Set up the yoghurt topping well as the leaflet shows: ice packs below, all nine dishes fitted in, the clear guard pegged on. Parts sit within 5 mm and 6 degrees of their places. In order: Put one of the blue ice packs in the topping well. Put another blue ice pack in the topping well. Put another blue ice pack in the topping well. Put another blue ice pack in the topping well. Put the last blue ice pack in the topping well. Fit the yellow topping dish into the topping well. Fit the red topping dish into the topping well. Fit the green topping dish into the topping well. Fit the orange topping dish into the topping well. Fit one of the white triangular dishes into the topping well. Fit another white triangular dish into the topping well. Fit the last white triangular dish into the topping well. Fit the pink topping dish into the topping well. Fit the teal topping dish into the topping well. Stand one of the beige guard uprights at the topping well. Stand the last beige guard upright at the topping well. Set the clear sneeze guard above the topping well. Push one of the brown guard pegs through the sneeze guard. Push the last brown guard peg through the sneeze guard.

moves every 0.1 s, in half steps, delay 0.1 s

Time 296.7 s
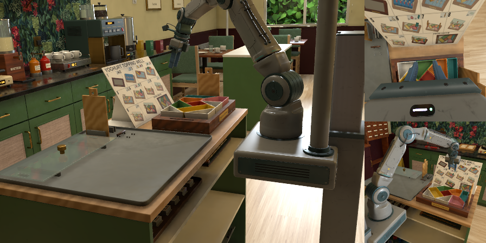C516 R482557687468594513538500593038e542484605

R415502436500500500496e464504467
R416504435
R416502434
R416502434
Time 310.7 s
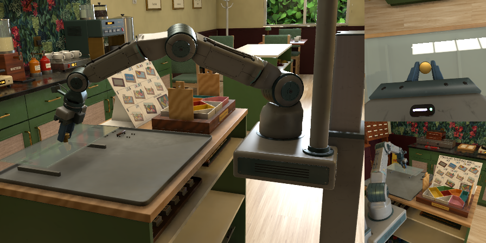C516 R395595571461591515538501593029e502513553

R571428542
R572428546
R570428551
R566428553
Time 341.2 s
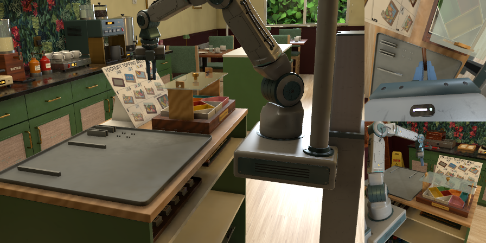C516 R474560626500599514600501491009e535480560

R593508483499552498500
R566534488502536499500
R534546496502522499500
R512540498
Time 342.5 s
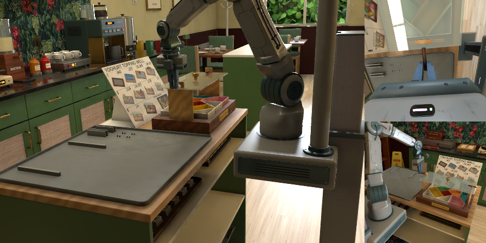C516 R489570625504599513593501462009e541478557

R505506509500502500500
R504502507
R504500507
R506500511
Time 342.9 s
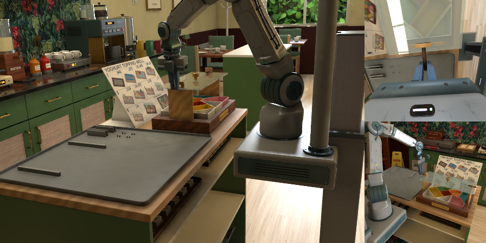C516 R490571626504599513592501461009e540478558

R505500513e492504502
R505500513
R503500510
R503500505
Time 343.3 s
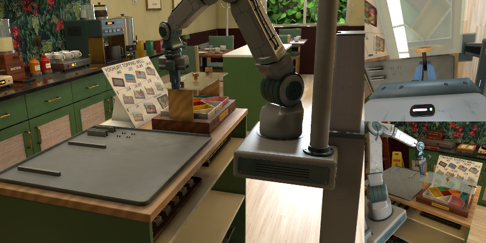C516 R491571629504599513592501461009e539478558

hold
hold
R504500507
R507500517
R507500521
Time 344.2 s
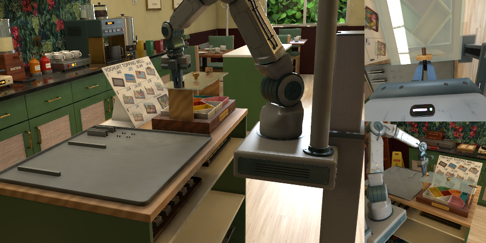C516 R493571634504599513592501461009e538479561

hold
R499500498
R498500496
R498498496
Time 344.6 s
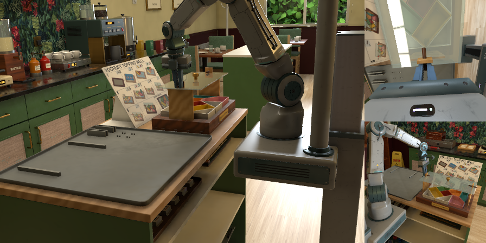C516 R494571635504599513592501461009e538479561

hold
R500500500
hold
R500500500500500500515
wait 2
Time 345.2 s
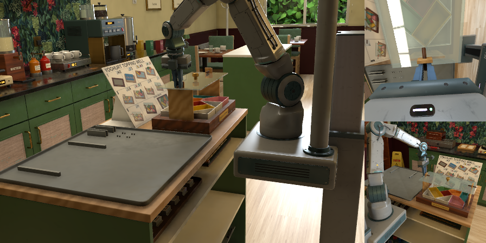C516 R493571634504599513592501461009e538478561

hold
hold
hold
R500498500
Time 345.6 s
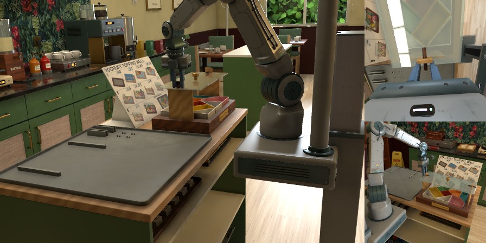C516 R493571634504599513592501461024e538478561

R498484496
R498466492500500500507
R500446487498500501500
R506434481496498500540
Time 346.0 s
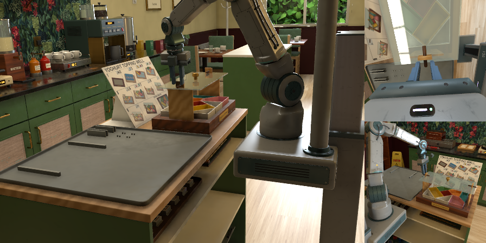C516 R493564633504599513592501461031e542476561

R526440473492500502536
R544452468488500504538
R553462468487500505500
R550470470487500505514
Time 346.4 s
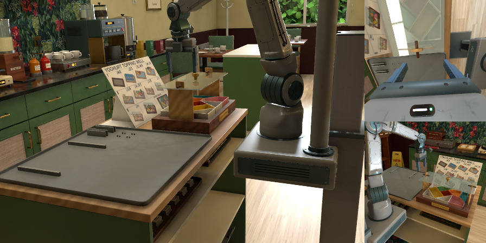C516 R501553626501600506592501462098e562470565

R537480476489500501500
R527488486494500501500e597502598
R510492493e562506571
R504496498498500501500e522504529
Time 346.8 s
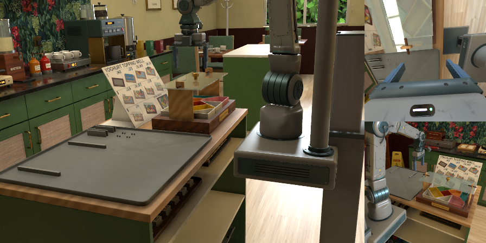C516 R507550623500600501592501462110e582469583

hold
hold
hold
hold
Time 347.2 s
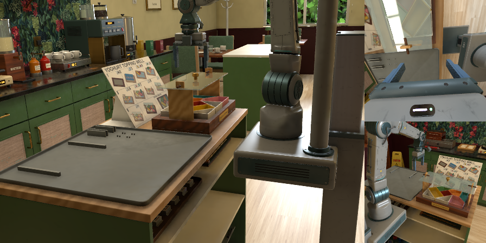C516 R507550623500600500592500462110e583469584

hold
hold
hold
hold
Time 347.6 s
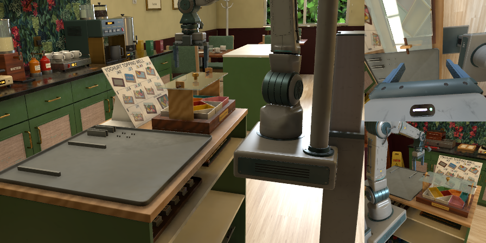C516 R507550623500600500592500462110e582469584

hold
hold
hold
hold
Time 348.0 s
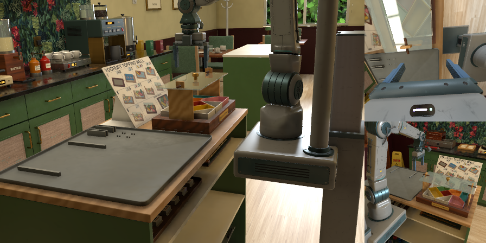C516 R507550623500600500592500462110e582469584

hold
hold
hold
hold
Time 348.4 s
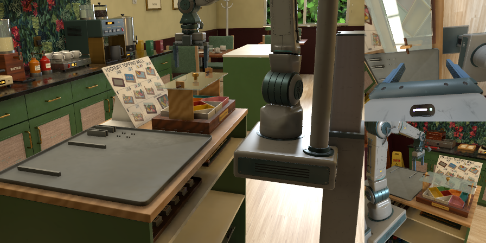C516 R507550623500600500592500462110e582469584

done
